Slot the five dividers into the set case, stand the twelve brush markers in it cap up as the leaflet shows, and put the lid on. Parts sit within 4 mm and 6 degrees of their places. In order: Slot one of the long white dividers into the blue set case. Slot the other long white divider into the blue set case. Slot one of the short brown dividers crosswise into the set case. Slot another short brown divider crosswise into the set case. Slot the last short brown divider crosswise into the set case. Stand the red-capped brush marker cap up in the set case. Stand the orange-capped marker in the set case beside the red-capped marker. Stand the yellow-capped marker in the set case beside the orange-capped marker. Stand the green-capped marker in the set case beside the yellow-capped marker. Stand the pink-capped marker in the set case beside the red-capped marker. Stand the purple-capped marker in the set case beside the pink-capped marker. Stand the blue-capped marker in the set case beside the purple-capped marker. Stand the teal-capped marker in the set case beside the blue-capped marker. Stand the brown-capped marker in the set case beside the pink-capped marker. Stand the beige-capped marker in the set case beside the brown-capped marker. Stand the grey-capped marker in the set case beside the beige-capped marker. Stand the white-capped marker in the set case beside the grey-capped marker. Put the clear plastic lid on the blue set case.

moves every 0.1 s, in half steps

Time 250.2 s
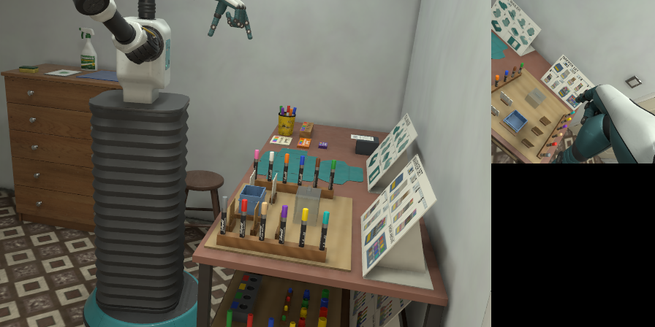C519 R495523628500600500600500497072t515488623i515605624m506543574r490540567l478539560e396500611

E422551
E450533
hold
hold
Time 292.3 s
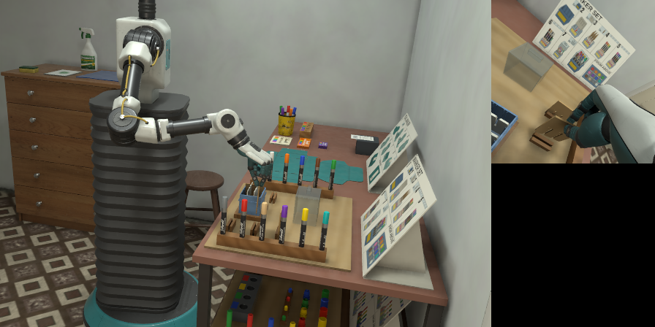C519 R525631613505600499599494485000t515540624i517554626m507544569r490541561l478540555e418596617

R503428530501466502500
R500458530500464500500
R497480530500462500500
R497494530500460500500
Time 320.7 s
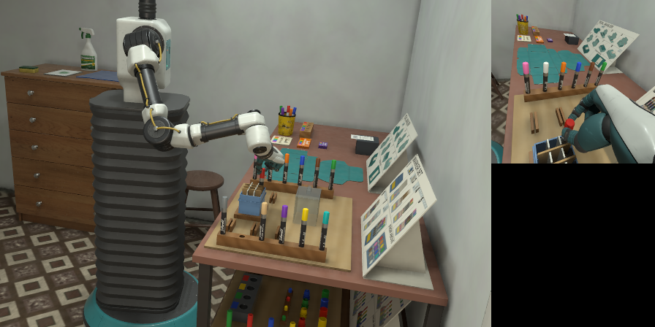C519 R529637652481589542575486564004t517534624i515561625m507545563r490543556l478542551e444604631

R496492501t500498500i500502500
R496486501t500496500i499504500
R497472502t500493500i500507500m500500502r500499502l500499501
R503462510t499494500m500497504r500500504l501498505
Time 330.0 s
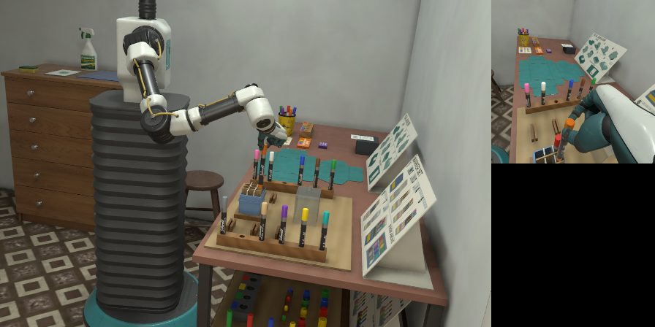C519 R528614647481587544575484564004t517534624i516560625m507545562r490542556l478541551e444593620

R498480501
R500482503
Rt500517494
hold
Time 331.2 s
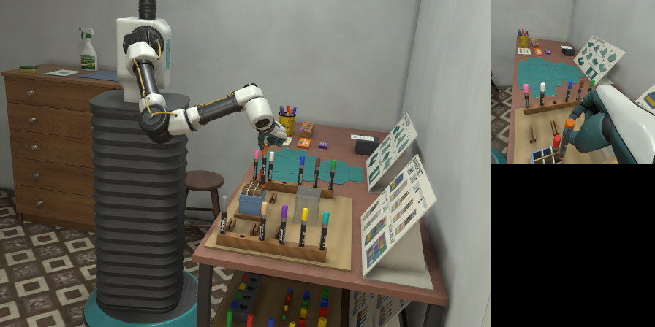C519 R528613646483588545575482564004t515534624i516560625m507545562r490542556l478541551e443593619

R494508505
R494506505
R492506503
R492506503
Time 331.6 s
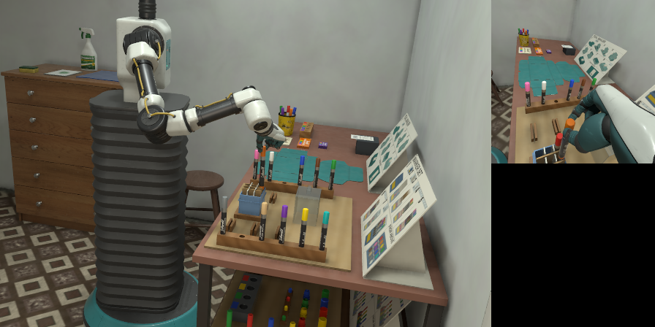C519 R527616647483588545575482564004t515534624i516560625m507545562r490542556l478541551e442593619

R494508502
R497508502
R500510503
R500510503
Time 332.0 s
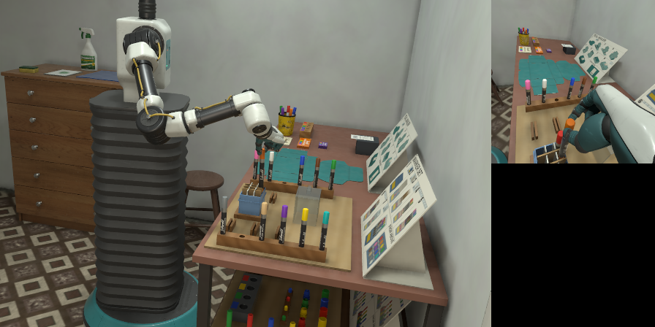C519 R527618647483588545575482564004t515534624i516560625m507545562r490542556l478541551e441594619

R500506503
hold
hold
hold
R500508503t502515495i502485495
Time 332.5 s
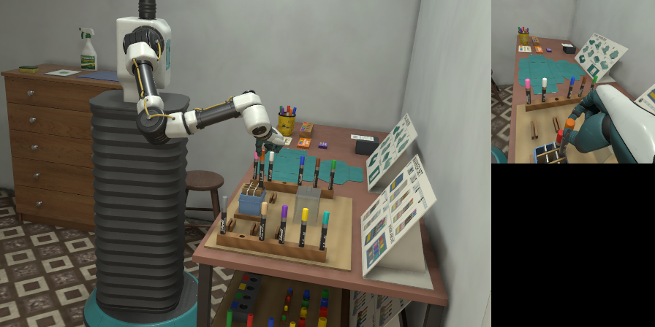C519 R527619647483588545575482564004t515534624i516560625m507545562r490542556l478541551e441594620

R500520503t502514496i502486496
R501532502t502513496i502487496
R501538502499500498500t502512496i502488496
R501540502
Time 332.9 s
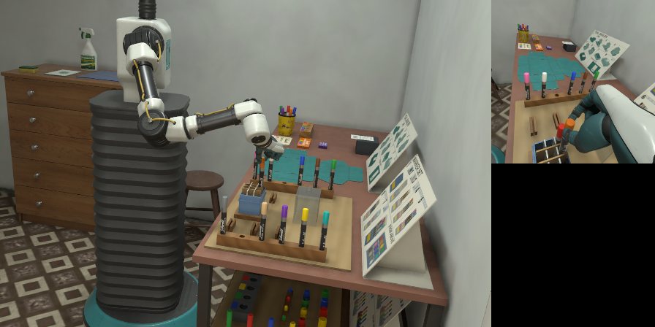C519 R527627647483588545575482564004t515534624i516560625m507545562r490542556l478541551e441597622

R501542502
R501538502i502489496
R500532503t502512497
R498524501
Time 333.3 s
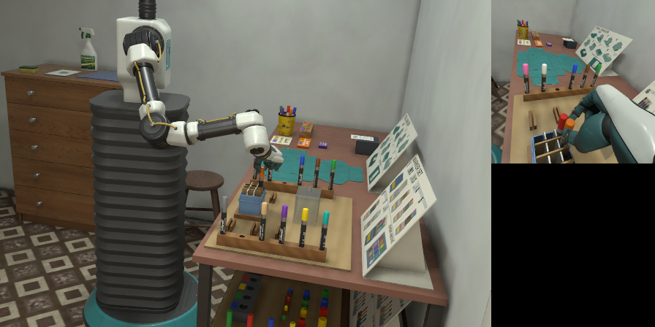C519 R528635647483588545575482564004t516533624i516560625m507545562r490542556l478541551e442600626

R500518503t501511497
R500510503
hold
R498496501
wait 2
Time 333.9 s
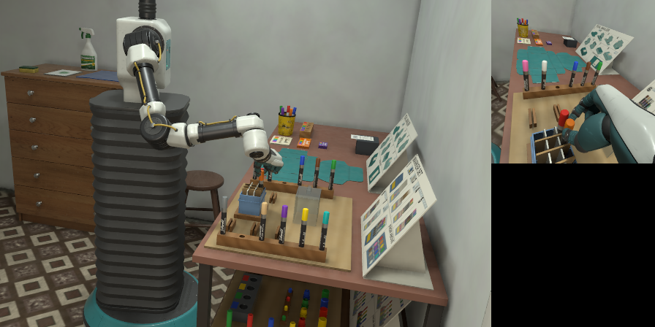C519 R528637647483588545575482564004t516533625i516560625m507545562r490542556l478541551e442601627

R498496501t501506498i501495498
R497494500t501500500i500499500
R494490499t500498500i500502500
R494486499t500496500i500504500
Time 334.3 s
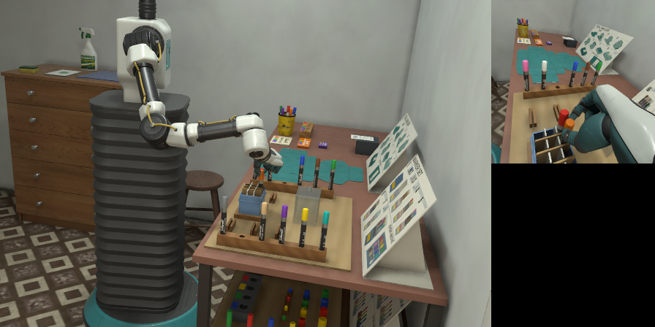C519 R527636646483588544575482564006t516532625i516562625m507545562r490542556l478541551e442601626

R497474500t500493500i500507500m500500502r500499502l500499501
R500464497500504500500t499494500i499506500m500497504r500497503l501497503
R505462484500510500500i499503500m500498508r500498506l500498505
R509468468500518500500t499499500m500498508r500499504
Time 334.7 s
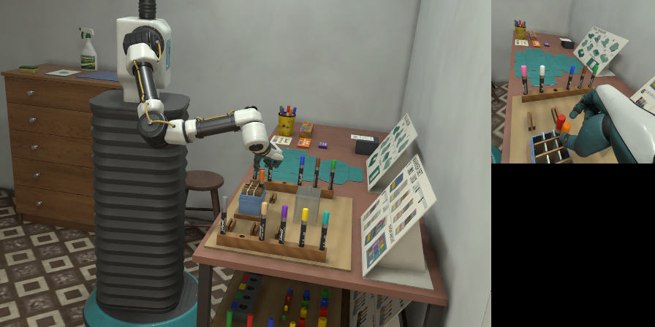C519 R528631644485588545577482561015t515526625i515568625m507543566r490540559l479539554e440598623

R514480452502528499500m500500503r500500503l500500502
R517490442502534499500m500500502r500500502l500501503
R521496437502536499500m500500502r500500502
R521496437500538500500r500500502
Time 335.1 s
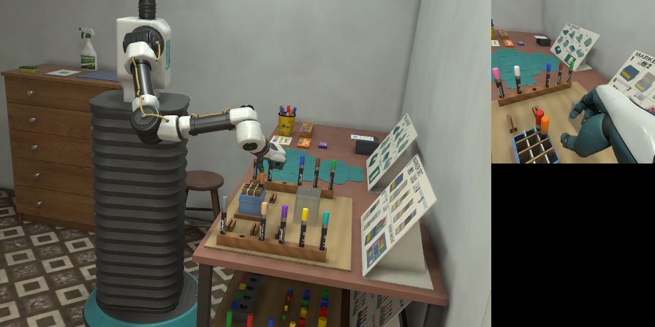C519 R532628633496588548589481542015t515526625i515568625m507542571r490540563l478540558e436593617

R521496437500538500500r500500502l501500501
R521496437500538500500m500501502r500500502
R520498436500538500500
R521496437500538500500l500499501
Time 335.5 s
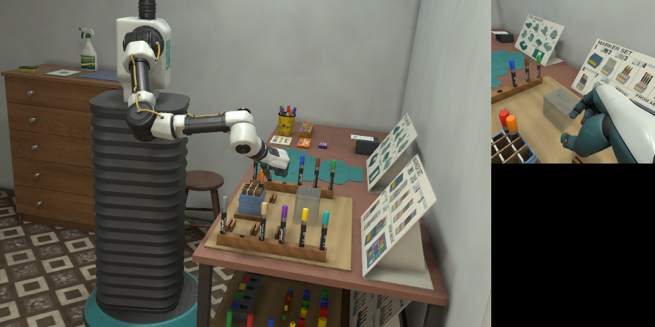C519 R537628619509587548597482516015t515526625i515568625m507543573r490540565l479540559e433589613

R521496437500536500500
R521498437500536500500
R522496436500538500500
R524496438500538500500
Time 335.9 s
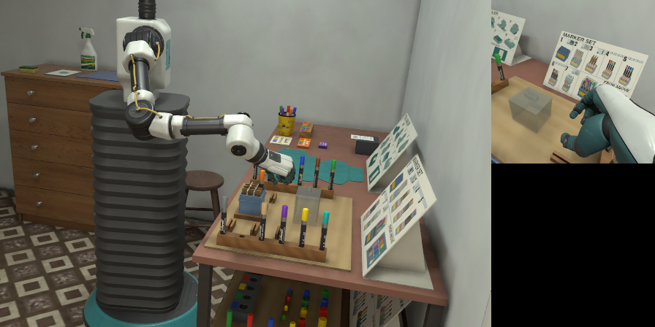C519 R542628604521587545598482490015t515526625i515568625m507543574r490540566l479539560e433588613

R522496439500538500500
R522496439500538500500
R522498439500538500500
R522496439499538498500
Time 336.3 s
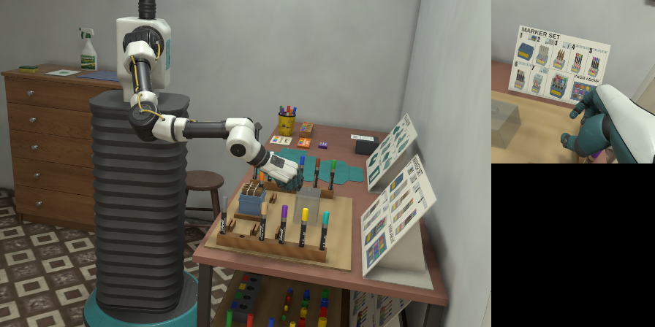C519 R548628590532587538591482463015t515526625i515568625m507543574r490540566l479539560e436590615

R522496439500538500500
R522496442500538500500
R522500449500534500500
R519508461498528501500
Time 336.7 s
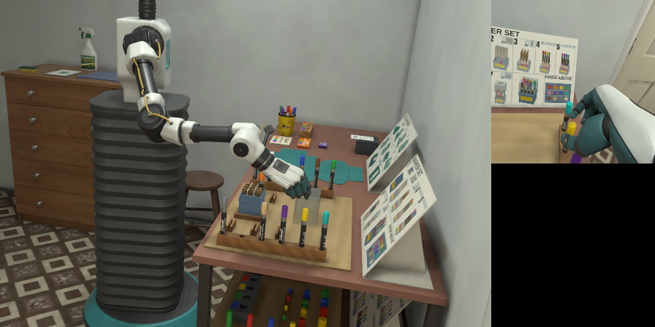C519 R553628577541586529579482441015t515526625i515568625m507543574r490540566l479539560e443592618

R516524478498518501500
R514536492497510500500
R510538503
R506532508
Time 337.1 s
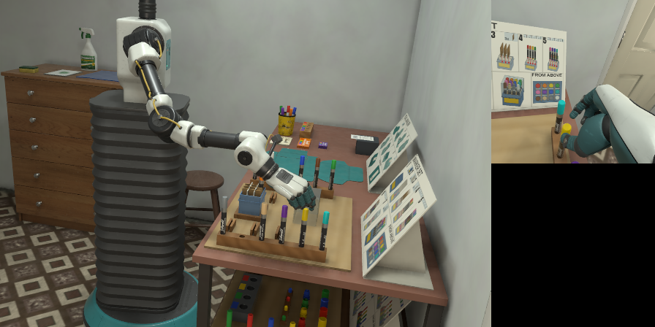C519 R556635574543587525573482434015t515526625i515568625m507543574r490540566l479539560e450593623

R502516506500500500500
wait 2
R497496502
hold
Rt500506500i500496500
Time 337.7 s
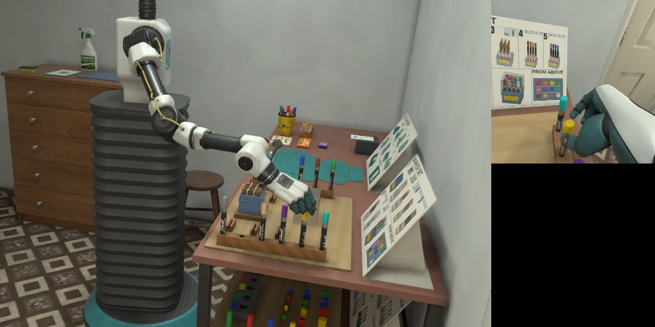C519 R557638574543587525573482434015t515526625i515568625m507543574r490540566l479539560e452594625

hold
Rt500506499i500496500
Rt500505499i500496500
Rt500505500i500496500
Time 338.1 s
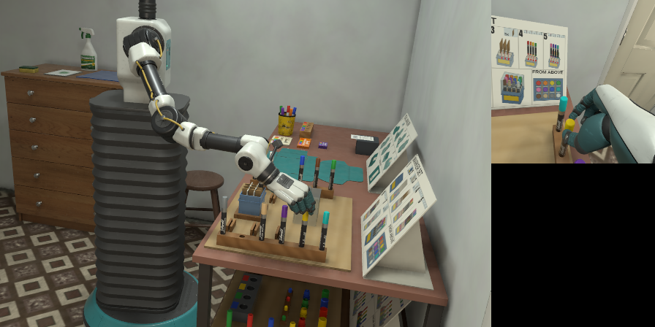C519 R557638574543587525573482434007t515532624i515564625m507543574r490540566l479539560e452594625

Rt500503500i501496500
Rt500501499
Rt501507497i502491497m499500498r500501499l500501498
Rt501513495i502486495m500500497r500500497l501500497
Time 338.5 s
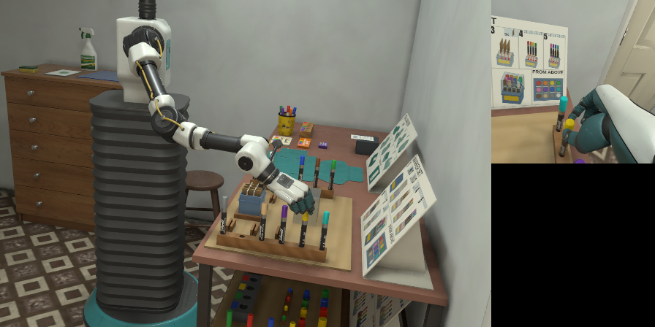C519 R557638574543587525573482434004t515533624i516561625m507543574r490540565l478539559e452594625

Rt502516495i502485494m500500497l501501497
R498486504m500500497r500500497l501501497
R498470504i502486495m500500497r500500497
R497450502m500500497l500500498
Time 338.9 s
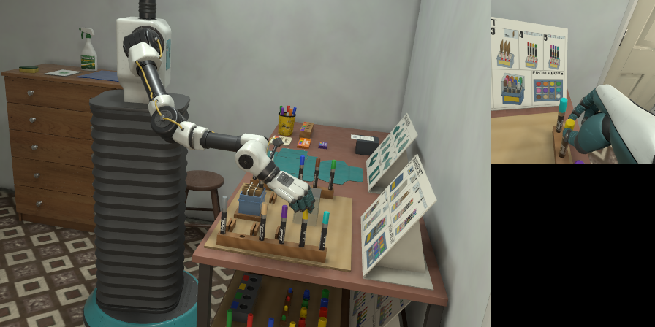C519 R557636574543587525573482434003t515534624i516560625m506544570r491540562l479540555e451594624

R495436504m500500497r500500497l500500498
R493436510500494500500
R487452520500486500500m500500497r500501497l500501498
R480468530500478500500
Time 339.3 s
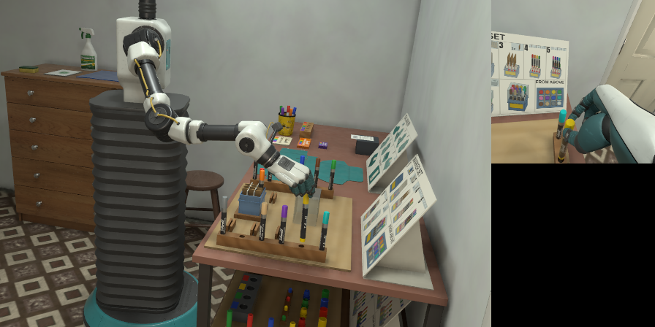C519 R556625576542587526576482437003t515534624i516560625m507544567r491540559l479540553e447591620

R473478537500470500500
R468482544501464502500m500501497r499501498l500501498
R467482547501462502500
R467482549500462500500
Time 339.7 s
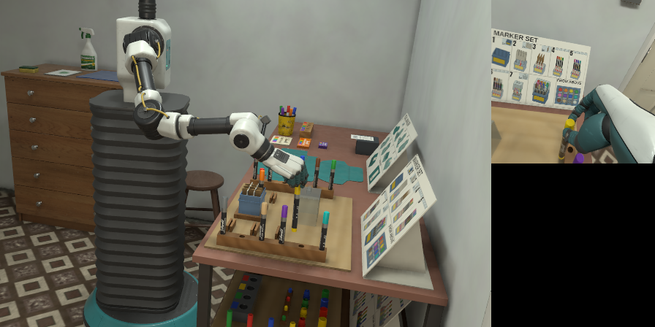C519 R550622583535587534587483454003t515534624i516560625m507544564r490541557l478541551e439587614

R467482549500462500500
R467482549501460502500t501516495r500502500
R469482548501460502500
R469482548501462502500
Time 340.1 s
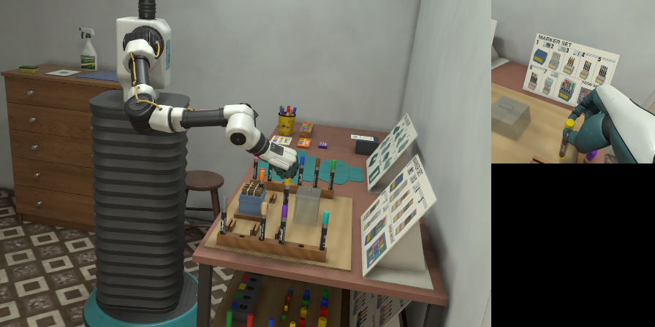C519 R543618594522587543597484483003t515534624i516560625m507545563r490543556l478542551e434582609

R469482548501462502500
R469482548500462500500
R469482548500462500500
R469484548501462502500
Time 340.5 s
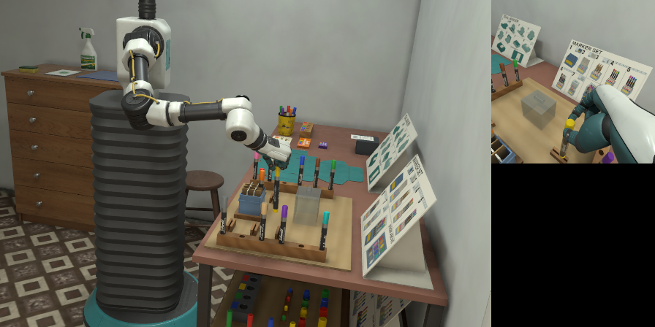C519 R536616604510588547598484509003t515534624i516560625m507545563r490543556l478542551e432579607

R469482548501462502500
R471484549501462502500
R470482550501462502500
R470484550501462502500
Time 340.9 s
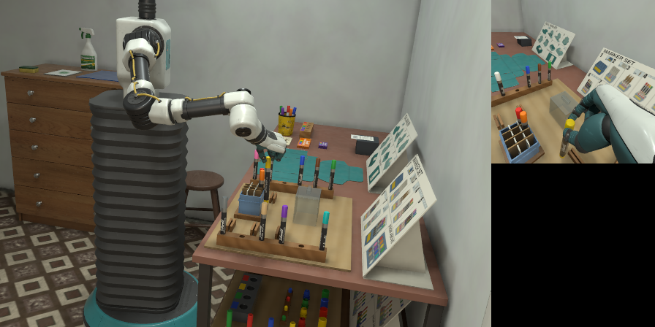C519 R530613613497587549593485533003t515534624i516560625m507545563r490543556l478542551e434578607

R469484548498462501500
R474484552498464501500
R482486560501468502500
R496492572501476502500
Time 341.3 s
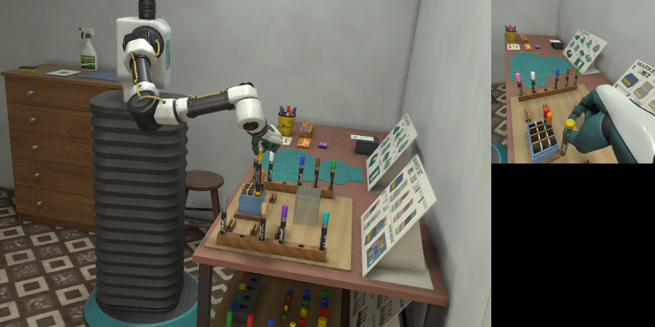C519 R523610625483587545580485558003t515534624i516560625m507545563r490543556l478542551e438581609

R516498582501486502500
R526502578t503516494
R522502561500498500500
R512500536
